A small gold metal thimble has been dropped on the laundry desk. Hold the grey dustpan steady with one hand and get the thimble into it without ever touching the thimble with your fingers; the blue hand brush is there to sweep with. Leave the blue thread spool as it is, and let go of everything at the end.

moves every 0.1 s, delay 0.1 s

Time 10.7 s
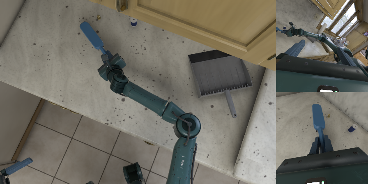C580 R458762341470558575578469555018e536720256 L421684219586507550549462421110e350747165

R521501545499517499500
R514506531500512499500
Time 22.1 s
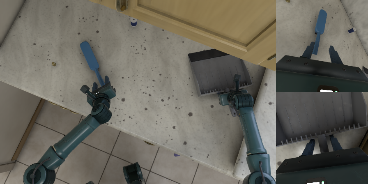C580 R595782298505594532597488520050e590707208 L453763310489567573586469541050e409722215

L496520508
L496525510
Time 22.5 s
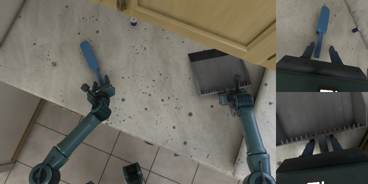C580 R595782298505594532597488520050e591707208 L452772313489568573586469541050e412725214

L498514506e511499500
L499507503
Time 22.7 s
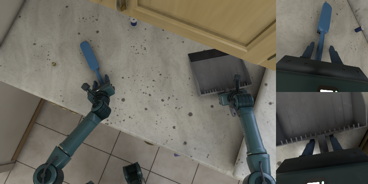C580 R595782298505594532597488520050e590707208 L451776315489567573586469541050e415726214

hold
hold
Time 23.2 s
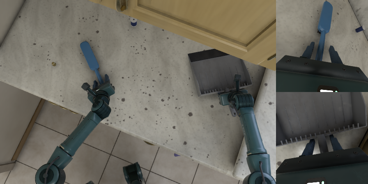C580 R595782298505594532597488520050e590707208 L451777315489567573586469541050e417726213

R500500500500500500460 L500500500500500500460
R500500500500500500460 L500500500500500500462
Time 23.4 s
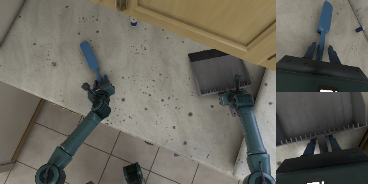C580 R595782298505594532597488520040e590707208 L451777315489567573586469541038e417726213

hold
hold
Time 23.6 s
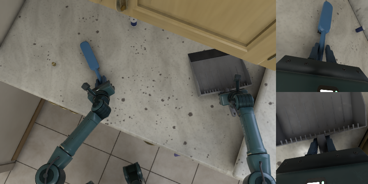C580 R595782298505594532597488520024e590707208 L451777315489567573586469541020e417726213

R500500500
hold
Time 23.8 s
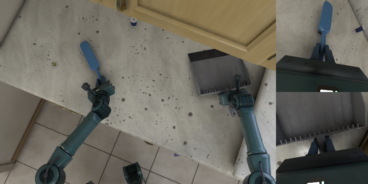C580 R595782298504595532597489520024e590707208 L451777315489567573586469541018e417726213

hold
hold
R498488500499500504500 L500488500
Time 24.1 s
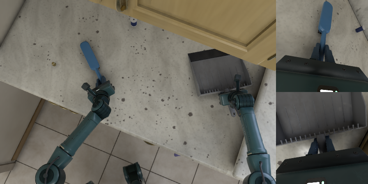C580 R595782298504595532597489520024e590707208 L451777315489567573586469541018e417726213

R496476500498500509500 L499476500
R493468500499500508500 L493469500500501500500
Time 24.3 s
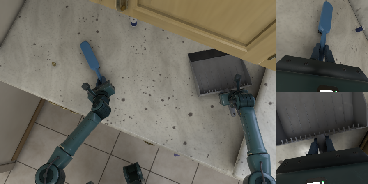C580 R594780298501595531598492520022e591707208 L451775315490568573586469541018e416725214

R487467501500498504500 L484470498500503500500
R470476504500492502500 L468479496500507500500
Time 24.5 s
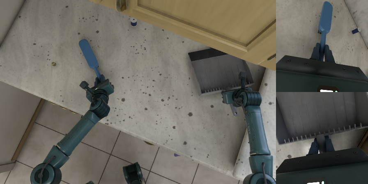C580 R593773298495595530598499520022e591706207 L450768315490568573586469540018e413722215

R453488508501487501500 L455491493500510500500
R444496510501485500500 L449498492500511500500
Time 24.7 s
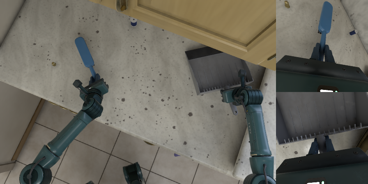C580 R588768299492595529597500525022e591706207 L444763314493568573588469536018e403720214

R445498509501485500500 L448499492500511500500
R445499508501485500500 L448499491500512500500
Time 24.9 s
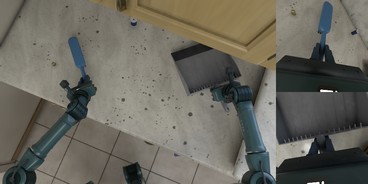C580 R575767301489595528593500536022e590706210 L433762313500568573591469529018e390720212

R444499508501485500500 L448500491500512500500
R444499508501485501500 L449500491499511500500
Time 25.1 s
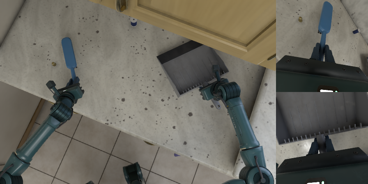C580 R563767302486595526588500547022e588707214 L421762311506568573593470520018e378720207

R444499509501485501500 L448499491499511500500
R445499509501486501500 L449499491500511500500
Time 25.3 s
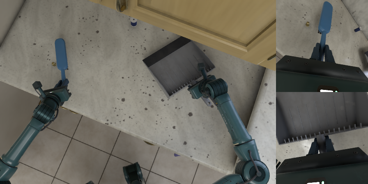C580 R551767304483595525582500557022e585708219 L410762309513568572594469512018e370720203

R445499508501485501500 L448500490500511500500
R445499508501485501500e480502527 L450501490500512500500
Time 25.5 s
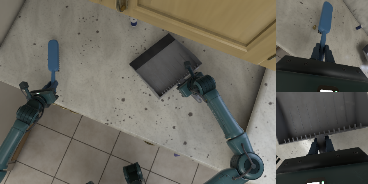C580 R539767306480595523576500566022e582709225 L399762307519568570595469504018e363721198

R445499508501485501500e477500527 L454503491500511500500
R444498509501485501500 L468508494500507500500
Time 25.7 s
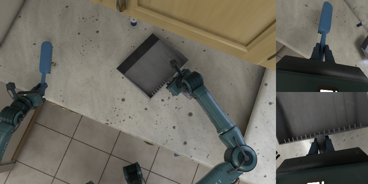C580 R527767308478595520567500574022e577710231 L388762305525569568595469496018e359722194

R445499508501485501500 L482512497500504500500
R445499508501485501500 L494509499
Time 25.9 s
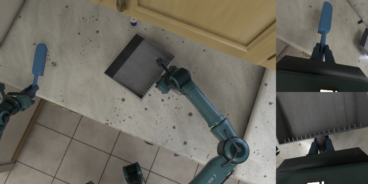C580 R514767310475595517558500581022e571711238 L380763303529568567594469491018e358723192

R446499507501485501500
R445499507501486501500 L500499500
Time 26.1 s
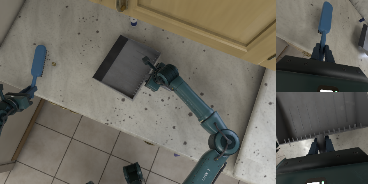C580 R502767312473595515548500588022e564711244 L378766303530569566594469489018e358725192

R445498508501486501500
R445498508500485501500
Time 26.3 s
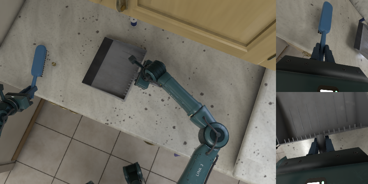C580 R490767313472595512538500592022e555712249 L378766303530569566594469489018e358725192

R446500508500485501500
R449505507501486501500
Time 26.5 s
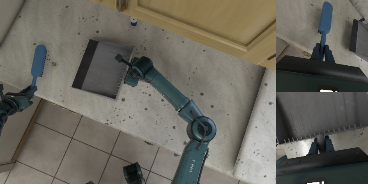C580 R478767315471595508527501596022e545713254 L378766303530569566594469489018e358725192

R456510506501488501500
R473515504501493501500
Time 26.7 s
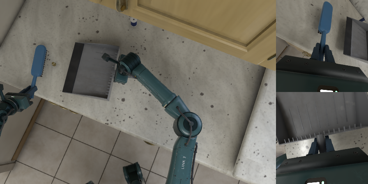C580 R467768317470595505516500599022e534714258 L378766303530569566594469489018e358725192

R489517502
R498512500
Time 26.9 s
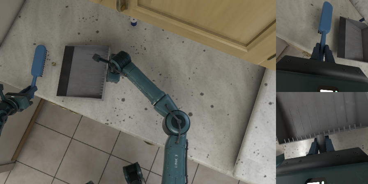C580 R460771318470595503510500600022e526715259 L378766303530569566594469489018e358725192

R500503500500500501500
hold
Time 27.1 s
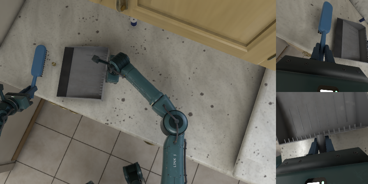C580 R459774318470595503510500599022e525717259 L378766303530569566594469489018e358725192

hold
R500506500500500500500 L501508500501500500500
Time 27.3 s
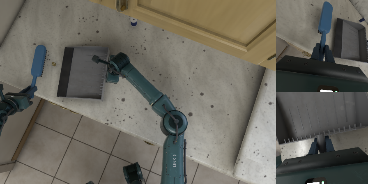C580 R459774318470595503510500600022e525717259 L378766303530569566594469489018e358725192

R500514500499499499500 L504516500
R500517500499499498500 L510517499501499500500
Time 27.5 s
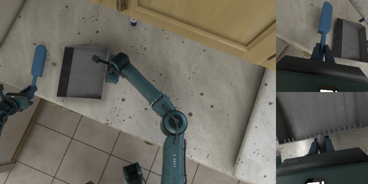C580 R459775318470595503510500600022e524717259 L378767303530569566594469489018e358725192

R500514500500500498500 L516511499
R502508499 L521504498
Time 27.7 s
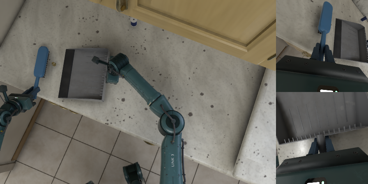C580 R459779318471596502509500600022e523719259 L380771303530568567594469490018e359727192

L523501498
L519500498
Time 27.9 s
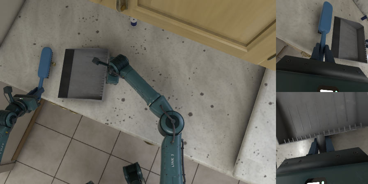C580 R459781318471596503509500600022e523719258 L385772302530568567595469490018e359728192

R501501500499500498500 L516499498
L515498499
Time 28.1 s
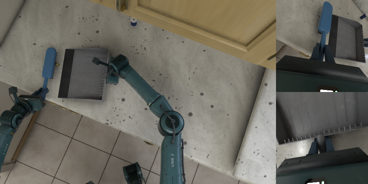C580 R459781318471596503509500600022e523720258 L389772302529568567595469490018e359728192

L515497499
L513496499
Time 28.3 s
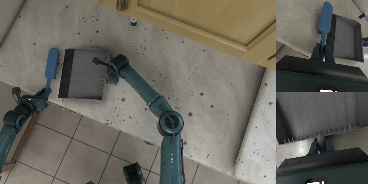C580 R459781318472596502509500600022e522720258 L392772302530568567595469490018e360727193

R500500499 L512497498e500494502
L508496499
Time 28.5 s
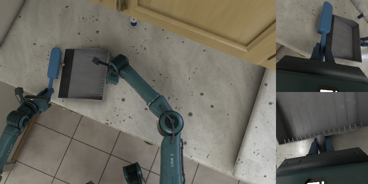C580 R459781318472596502509500600022e522720258 L395771301529568568595469490018e360727193

L502493500
L493492501
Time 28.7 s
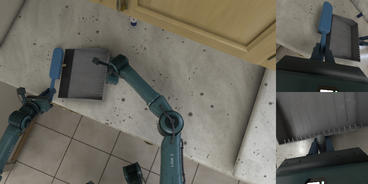C580 R459781318472596502509500600022e522719258 L397770301530568567594469490018e360725193

L485495502
L482499502
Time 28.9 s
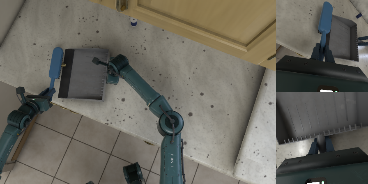C580 R459781318472596502509500600022e522719258 L396769301530568567594469490018e359724193

L484501501
L490501500
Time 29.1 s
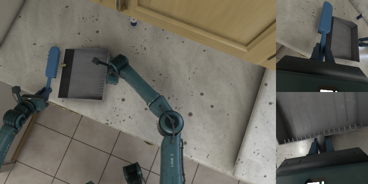C580 R459781318472596502509500600022e522719258 L392768302530568567594469490018e359725193

hold
hold
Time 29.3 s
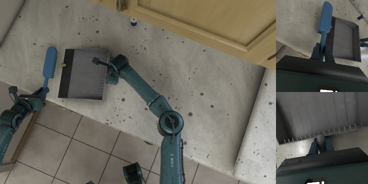C580 R459781318472596502509500600022e522719258 L390769302530568567594469490018e358725192

hold
L501508500
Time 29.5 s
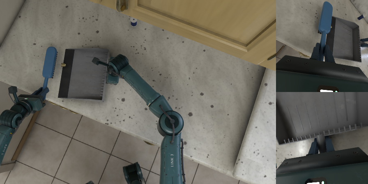C580 R459781318472596502509500600022e522719258 L390769302530568567595469490018e358725192

L503516500
L509515499
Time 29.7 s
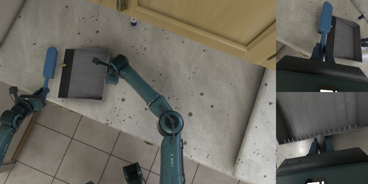C580 R459781318472596502509500600022e522719258 L390771302530568567595469490018e359726192

L517508499
L522501498
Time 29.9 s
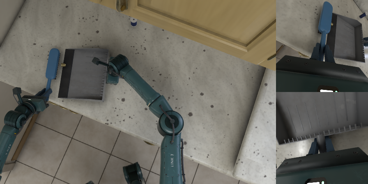C580 R459781318472596502509500600022e522719258 L393774301530568567594469490018e360727193

L523497498
L523496498
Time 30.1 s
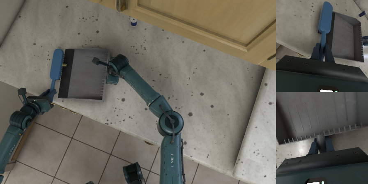C580 R459781318472596502509500600022e522719258 L398774301530568567595469490018e360727193

L523497498
L523497498
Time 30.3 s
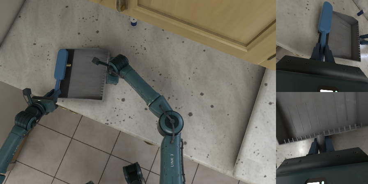C580 R459781318472596502509500600022e522719258 L403773300530568567595469490018e361727194

L524498498
L524499498
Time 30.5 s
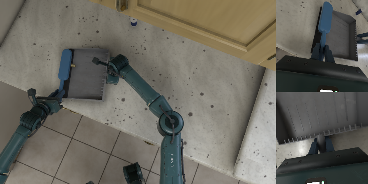C580 R459781318472596502509500600022e522719258 L408773300530568567595469490018e362726195

L523500498
L519500498
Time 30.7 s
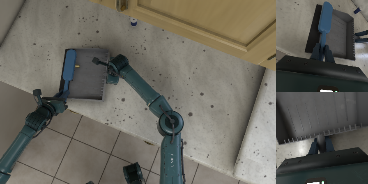C580 R459781318472596502509500600022e522719258 L413773300530568567595469490018e364726196

L514500499
L507500499
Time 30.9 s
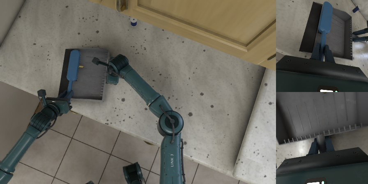C580 R459781318472596502509500600022e522719258 L417773299530568567594469490018e365727198

hold
L500500500
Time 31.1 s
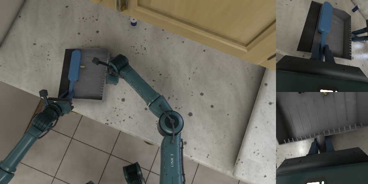C580 R459781318472596502509500600022e522719258 L418773299530568567594469490018e366727198

hold
L499498500
L491492500
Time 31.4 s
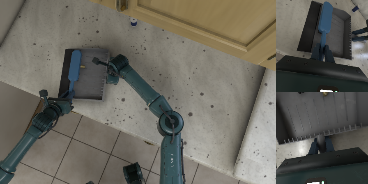C580 R459781318472596502509500600022e522719258 L418773299530568567594469490018e366727198

L483484501
L480474501
